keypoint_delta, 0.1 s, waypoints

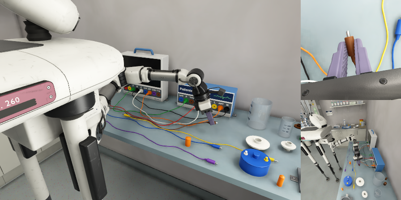R 271 462 759, 39 92 -7, -18 0 -98, 13. Base. Camera 535, -1 42 91, 100 2 0

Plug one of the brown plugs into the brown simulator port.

R486492532495501511509501535 B500500500
